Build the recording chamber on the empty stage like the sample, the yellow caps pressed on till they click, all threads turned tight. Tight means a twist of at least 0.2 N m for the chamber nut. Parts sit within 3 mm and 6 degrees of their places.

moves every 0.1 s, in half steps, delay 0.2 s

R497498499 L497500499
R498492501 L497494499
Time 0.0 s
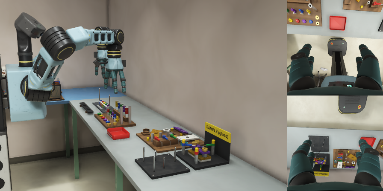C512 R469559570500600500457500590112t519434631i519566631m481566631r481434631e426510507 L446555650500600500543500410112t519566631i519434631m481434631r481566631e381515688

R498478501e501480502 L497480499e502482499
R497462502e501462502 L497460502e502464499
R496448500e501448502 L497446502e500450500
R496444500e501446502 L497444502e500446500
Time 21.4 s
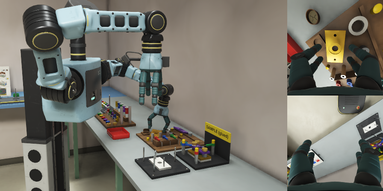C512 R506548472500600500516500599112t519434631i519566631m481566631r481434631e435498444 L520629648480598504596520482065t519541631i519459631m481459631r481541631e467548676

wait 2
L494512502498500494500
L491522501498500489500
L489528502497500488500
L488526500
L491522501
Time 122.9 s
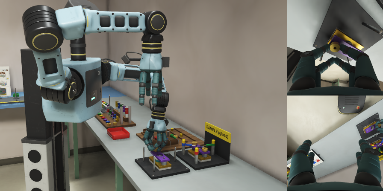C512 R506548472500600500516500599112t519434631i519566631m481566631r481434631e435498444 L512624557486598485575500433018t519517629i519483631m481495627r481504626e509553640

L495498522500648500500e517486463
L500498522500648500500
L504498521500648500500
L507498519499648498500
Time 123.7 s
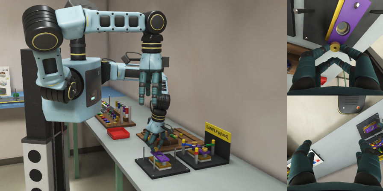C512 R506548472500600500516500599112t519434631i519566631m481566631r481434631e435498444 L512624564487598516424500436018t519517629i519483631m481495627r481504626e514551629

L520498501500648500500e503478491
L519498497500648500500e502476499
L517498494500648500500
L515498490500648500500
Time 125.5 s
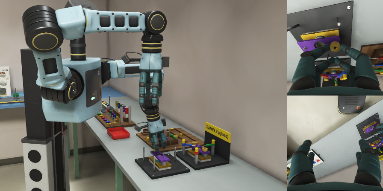C512 R506548472500600500516500599112t519434631i519566631m481566631r481434631e435498444 L519624562520598506473500596020t519518630i519482631m481493627r481505627e514543630

L482478509500354500500
L483482506500352500500t500499500m500493502r500508502
L481490503500352500500t500500501m500490503r500511504
L484494501500352500500t500501501i500499500m500490503r500512504
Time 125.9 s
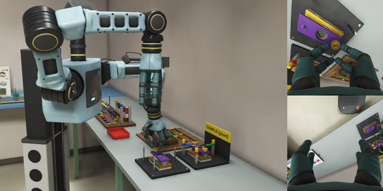C512 R506548472500600500516500599112t519434631i519566631m481566631r481434631e435499444 L517621564510598518413500550024t519520630i519480631m481491627r481507626e515544627

L484498498501352502500m500492502r500509503e497514514
L485498495501352502500e495512515
L486500493500352500500m500497501r500503501e494508523
L487500491500352500500
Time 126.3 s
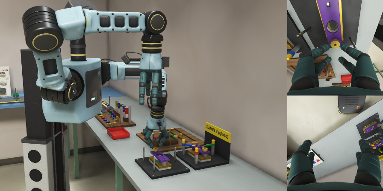C512 R506548472500600500516500599112t519434631i519566631m481566631r481434631e435499444 L513620564493598519406500467025t519521631i519479631m481482630r481518630e514547627

L491500489500352500500
L494498487500352500500r500501500
L499498487500352500500
L500500486500352500500
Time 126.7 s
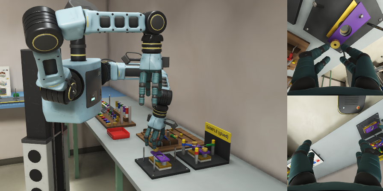C512 R506548472500600500516500599112t519434631i519566631m481566631r481434631e435499444 L511620562481598507463500407026t519521631i519479631m481479631r481521631e513548632

L504500488500352500500
L507498488498352501500e484496534
L511498491498352501500
L512498492498352501500
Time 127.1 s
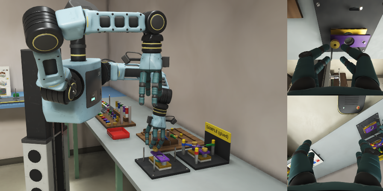C512 R506548472500600500516500599112t519434631i519566631m481566631r481434631e435499444 L511620559482598491546500411026t519521631i519479631m481479631r481521631e510550638

L511502495501352502500
L512502500501352502500
L513508501500350500500
L514514503500350500500e505514492
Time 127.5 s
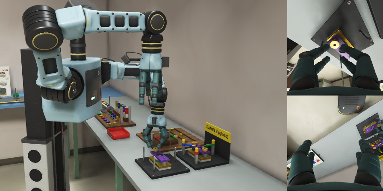C512 R506548472500600500516500599112t519434631i519566631m481566631r481434631e435498444 L514620557495598480597500476026t519521631i519479631m481479631r481521631e508550643

L515520505499352498500e509520480
L514522507498356501500e510524475
L511516510499372498500e510522475
L506510510500396500500e503538482
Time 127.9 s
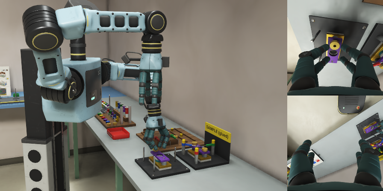C512 R506548472500600500516500599112t519434631i519566631m481566631r481434631e435498444 L517622558512598483582500558026t519521631i519479631m481479631r481521631e509552642

L503504508499434498500e498536489
Le496528498
hold
L499498503500498500500
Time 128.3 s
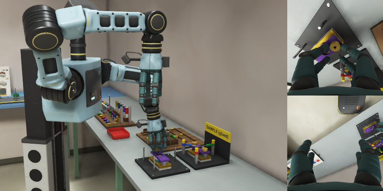C512 R506548472500600500516500599112t519434631i519566631m481566631r481434631e435498444 L519624559519598493531500595026t519521631i519479631m481479631r481521631e509557638

hold
hold
hold
L497500499t500496500i500504500m500505500r500495500
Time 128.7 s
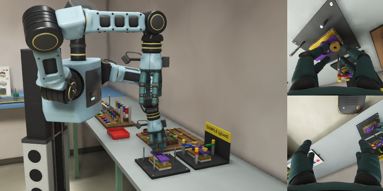C512 R506548472500600500516500599112t519434631i519566631m481566631r481434631e435499444 L519624560520598494527500596026t519521631i519479631m481479631r481521631e509559638

L497500499500502500500
Lt500496500
L497500499500512500500t500493498i500510497m500510497r500490497
L495500496500550500500t500478490i500532483m500531483r500469483
L492500491500596500500t500466479i500547464m500544464r500456464
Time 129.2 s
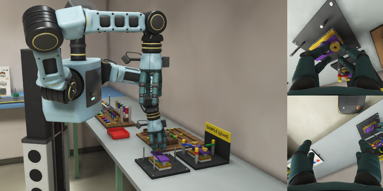C512 R506548472500600500516500599112t519434631i519566631m481566631r481434631e435499444 L519624559520598494528500596022t519519631i519480631m481483631r481517631e509559638

L487500487500630500500t500465477i500548460m500538465r500462465
L484498489499642498500t500467480i500547464m500533472r500467472e494476520
L480498491499646498500m500532473r500468473
L478498495499648498500t499468481
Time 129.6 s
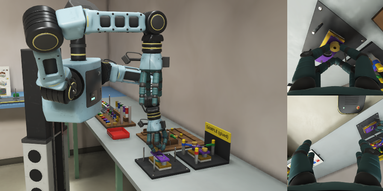C512 R506548472500600500516500599112t519434631i519566631m481566631r481434631e435499444 L518625558515598487565500576018t519516630i519482630m481495626r481505626e508558641

L478498500500648500500r500468474
L479498504500648500500
L479498509500648500500i500546465m500532474
L481498512500650500500t501469482e514486477
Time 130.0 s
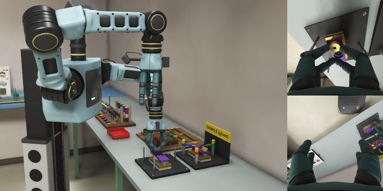C512 R506548472500600500516500599112t519434631i519566631m481566631r481434631e435498444 L515625556500598479600500502018t518516630i519482630m481495626r481505626e508554642

L484498515500650500500
L487498518500650500500
L492498522499648498500i500545466m500531475r500469475
L495498522499648498500
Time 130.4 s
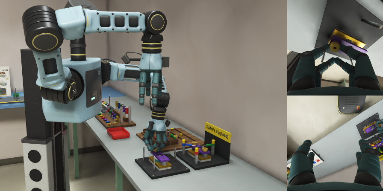C512 R506548472500600500516500599112t519434631i519566631m481566631r481434631e435499444 L511625557484598486567500426018t519516630i519482630m481495626r481505626e510553639

L501498523500648500500
L504498521500648500500t499470483i500545467m500531476r500469476
L510498520500648500500e512486464
L514498517499648498500e510480472
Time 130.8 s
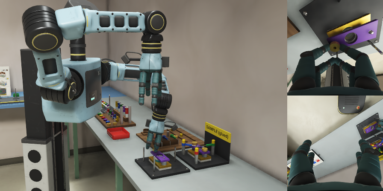C512 R506548472500600500516500599112t519434631i519566631m481566631r481434631e435499444 L510625561479598502488500401018t519516630i519482630m481495626r481505626e512552634

L516498514499648498500e509478470
L516498511499648498500i500544468m500530476r500470476
L519496507500650500500t501471484i500544469m500530477r500470477
L520498501500650500500m500529477r500471477
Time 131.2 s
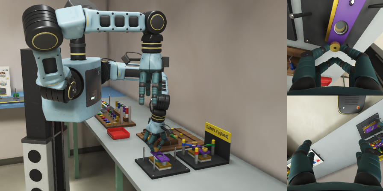C512 R506548472500600500516500599112t519434631i519566631m481566631r481434631e435498443 L512625564488598517417500444018t518516630i519482630m481495626r481505626e514550628

L519498497500648500500i500543470
L517498494499648498500
L514498489499648498500
L512496485499644498500
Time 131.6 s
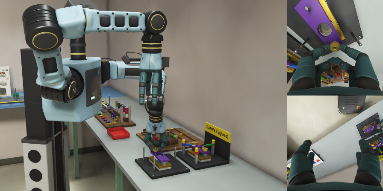C512 R506548472500600500516500599112t519434631i519566631m481566631r481434631e435498443 L515625565505598520403499526018t519516630i519482630m481495626r481505626e515547626

L507498486500626500500t500472485m500528478r500472478
L504496488500602500500
L502498492500566500500
hold
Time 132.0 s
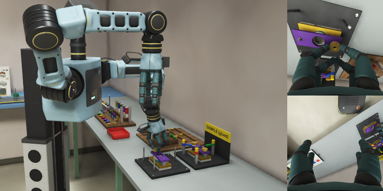C512 R506548472500600500516500599112t519434631i519566631m481566631r481434631e435498443 L518625563518598510453500588018t519516630i519482630m481495626r481505626e514544629

hold
hold
hold
L497496499500498500500t499478490i500535480m500522485r500478485
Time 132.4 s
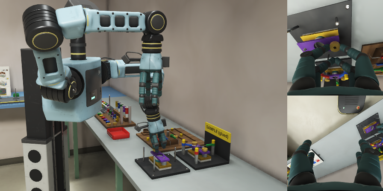C512 R506548472500600500516500599112t519434631i519566631m481566631r481434631e435498443 L519625562520598504481500598018t519516630i519482630m481495626r481505626e514543630

L496496500500488500500t500492498i500513496m500508496r500492496
L494492506500448500500t500501500i500499500m500499500r500501500e503500486
L490488511500404500500t500503500i500497500m500497500r500503500e505500482
L487482513500370500500i500497500
L485478510500356500500
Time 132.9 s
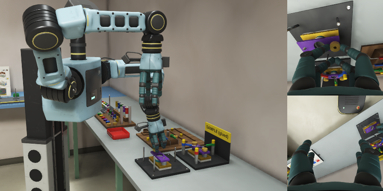C512 R506548472500600500516500599112t519434631i519566631m481566631r481434631e435498443 L519624562520598506473500596020t519518631i519481631m481494627r481506627e514543630

L484480508500352500500
L483482506500350500500i500501500m500492502r500508502
L482490505500350500500i500501500m500489503r500510503
L482494502500352500500t500501501i500500501m500489504r500511504
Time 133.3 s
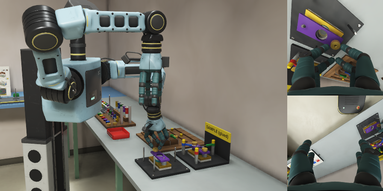C512 R506548472500600500516500599112t519434631i519566631m481566631r481434631e435498444 L516621564510598518413500549025t519520630i519479631m481492627r481508627e515544627

L483498499501352502500i500499500m500492503r500508503e497514514
L485498495501352502500m500495502r500505502e495510515
L487500491500350500500r500503501
L488500489500350500500
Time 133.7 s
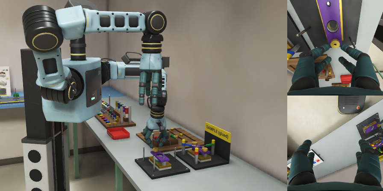C512 R506548472500600500516500599112t519434631i519566631m481566631r481434631e435498444 L513620564493598519406500466026t519521631i519479631m481482630r481518630e514547627

L490500488500352500500
L494498487500352500500r500501500
L499498487500352500500
L501500487500350500500e484504539
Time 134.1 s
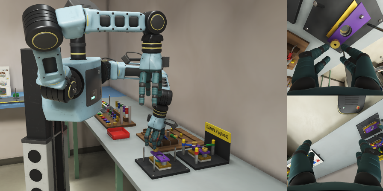C512 R506548472500600500516500599112t519434631i519566631m481566631r481434631e435498443 L511620562481598507464500407027t519521631i519478631m481479631r481521631e513549632

L504500488500352500500e485498536
L507498488500352500500e486498533
L509498492498352501500e485500529
L512500492498350501500e488502522
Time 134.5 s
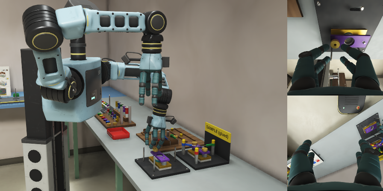C512 R506548472500600500516500599112t519434631i519566631m481566631r481434631e435498443 L511620559482598490547500412027t519521631i519478631m481479631r481521631e510550638

L511500495498350501500e491504515
L513502499498350501500e496504505
L513508501498350501500
L515516505500350500500
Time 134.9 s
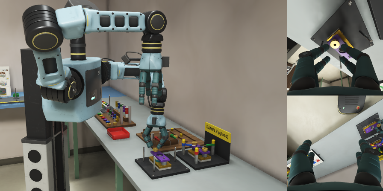C512 R506548472500600500516500599112t519434631i519566631m481566631r481434631e435498443 L514620557496598480598500478027t519521631i519478631m481479631r481522631e508550643

L513520506500350500500
L513520509500356500500e512524474
L511516510500380500500
L505508508500410500500
